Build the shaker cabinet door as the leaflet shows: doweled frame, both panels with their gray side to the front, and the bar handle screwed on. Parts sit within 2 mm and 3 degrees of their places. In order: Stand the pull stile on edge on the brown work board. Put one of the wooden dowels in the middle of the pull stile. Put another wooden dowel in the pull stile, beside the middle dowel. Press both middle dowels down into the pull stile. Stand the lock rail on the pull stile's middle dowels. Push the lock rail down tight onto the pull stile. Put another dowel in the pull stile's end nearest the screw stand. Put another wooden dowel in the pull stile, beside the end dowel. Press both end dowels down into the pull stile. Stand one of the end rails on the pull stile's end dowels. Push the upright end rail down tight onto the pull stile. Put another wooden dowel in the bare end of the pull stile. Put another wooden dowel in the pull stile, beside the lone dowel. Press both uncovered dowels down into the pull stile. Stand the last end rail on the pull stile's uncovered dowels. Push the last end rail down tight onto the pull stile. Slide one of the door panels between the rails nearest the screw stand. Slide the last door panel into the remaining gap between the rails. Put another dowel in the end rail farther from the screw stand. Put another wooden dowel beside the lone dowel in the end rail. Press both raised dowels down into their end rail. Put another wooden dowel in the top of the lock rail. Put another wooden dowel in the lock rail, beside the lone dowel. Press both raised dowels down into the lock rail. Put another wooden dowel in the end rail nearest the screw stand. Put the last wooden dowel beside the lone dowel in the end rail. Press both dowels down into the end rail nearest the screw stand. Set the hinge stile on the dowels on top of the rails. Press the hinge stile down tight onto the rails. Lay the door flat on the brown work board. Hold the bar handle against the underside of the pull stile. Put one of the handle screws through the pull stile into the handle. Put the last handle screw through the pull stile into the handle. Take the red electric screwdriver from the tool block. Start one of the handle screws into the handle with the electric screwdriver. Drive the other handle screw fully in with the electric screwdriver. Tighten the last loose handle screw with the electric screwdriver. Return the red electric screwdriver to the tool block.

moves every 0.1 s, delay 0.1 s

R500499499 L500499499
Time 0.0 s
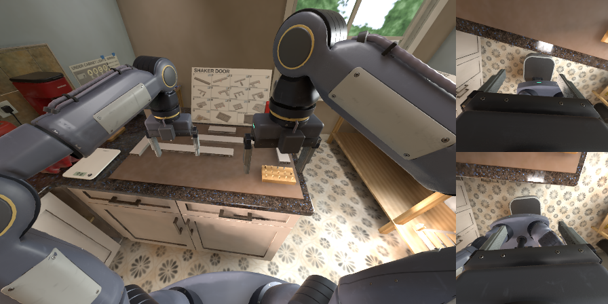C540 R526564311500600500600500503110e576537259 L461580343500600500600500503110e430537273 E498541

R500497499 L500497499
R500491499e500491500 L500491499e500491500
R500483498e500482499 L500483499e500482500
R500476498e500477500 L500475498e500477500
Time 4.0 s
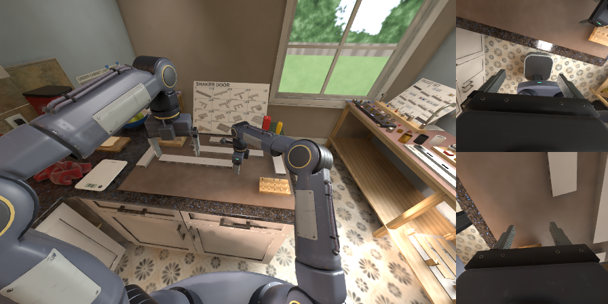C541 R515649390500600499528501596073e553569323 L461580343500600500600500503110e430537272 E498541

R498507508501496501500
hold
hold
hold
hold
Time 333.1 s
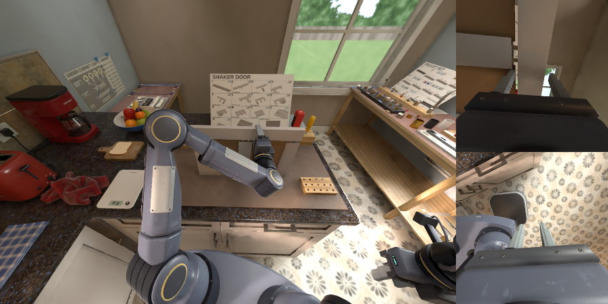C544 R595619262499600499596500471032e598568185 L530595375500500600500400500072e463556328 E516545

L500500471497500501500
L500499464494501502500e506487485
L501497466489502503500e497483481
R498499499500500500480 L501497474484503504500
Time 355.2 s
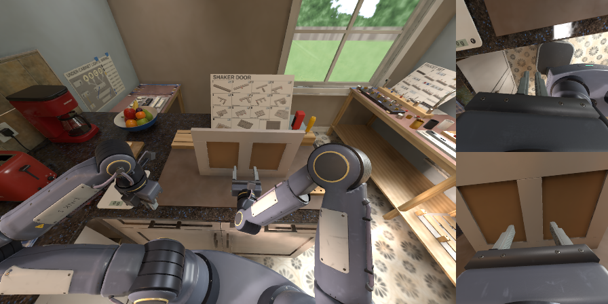C544 R520630360505503600600500495075e558560302 L438621311501600499596499471012e379587267 E516545

R503502519
R502500512
hold
hold
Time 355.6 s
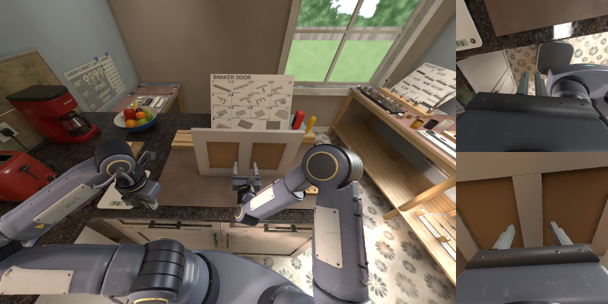C544 R521631367505500600600500495075e557564305 L438621311501600499596499471012e378587267 E516545

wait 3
R500499499 L502499498
R499499499 L503499498
hold
hold
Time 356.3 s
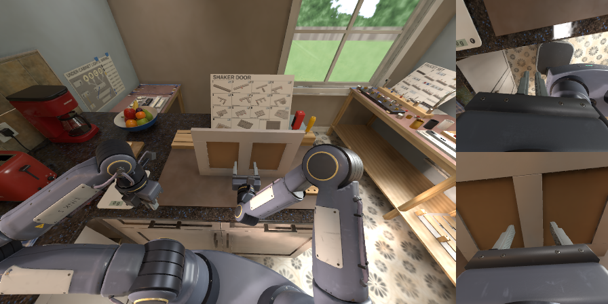C544 R520631367506500600600500494075e557564305 L438621311501600499596499471012e379587267 E516545

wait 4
R501498505
R502497511
R502497516
R502497516500499501500e507503502
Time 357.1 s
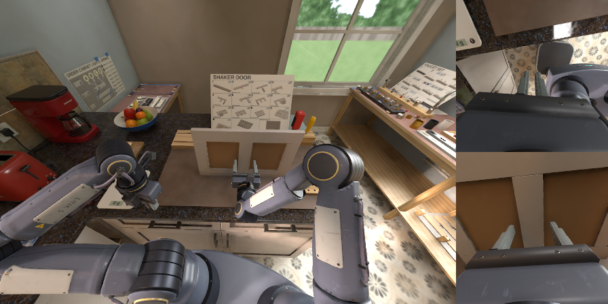C544 R521630370506500600600500494075e558564305 L438621311501600499596499471012e379587267 E516545

R501498513
R501499509
R501500504
R501499501
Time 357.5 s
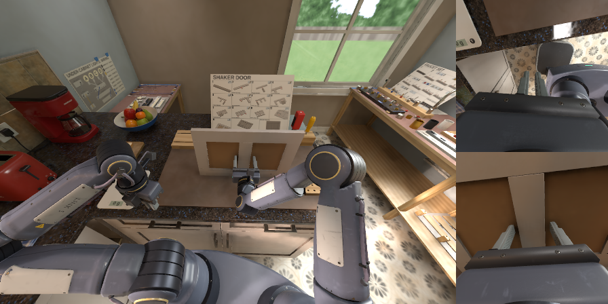C544 R521630376505500600600500495075e559565305 L438621311501600499596499471012e379587267 E516545

hold
R500499499500500500460
R500499499500500500460
R500499499500500500460
hold
